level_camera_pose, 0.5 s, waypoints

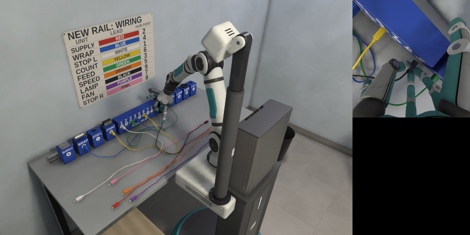R -100 906 1395, -36 92 16, 79 21 58, 11, tips 0 -13 147, 105 -34 135, 7 11 147, -9 11 146, -105 -35 135. Base. Camera 969, 0 57 82, 100 -1 0
R475726599464592516579521558011t500500500i500500500m500500500r500500500l500500500 B500500500

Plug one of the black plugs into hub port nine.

R474726600463592515577521560000t500524484i492502506m488480485r514482486l509503506
